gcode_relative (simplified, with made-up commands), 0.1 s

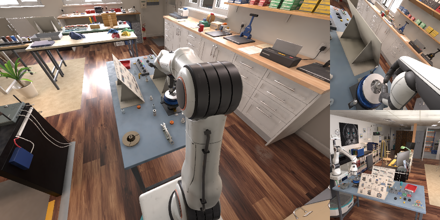R 649 -203 171, 1 -1 -100, 51 -86 1, 0, tips 24 51 155, 26 78 157, 9 64 90, -15 61 80, -32 59 72. Base. Head -22 45. Camera 17 125 689, 66 -27 -71, -37 -93 0

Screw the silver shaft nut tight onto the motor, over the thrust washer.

G91 G1 X2.8 Y1.2 Z-0.6
